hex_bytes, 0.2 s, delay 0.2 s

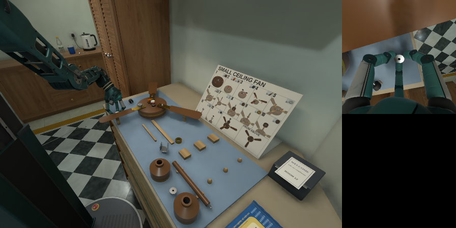R -329 541 785, 0 100 0, -96 0 29, 21, tips 0 -19 153, 17 10 153, -16 9 153. Base. Camera 566, -1 58 81, 100 2 0

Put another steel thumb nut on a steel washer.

800800800800800800FA58008127FC7EB7F17F68177F47F5800800800
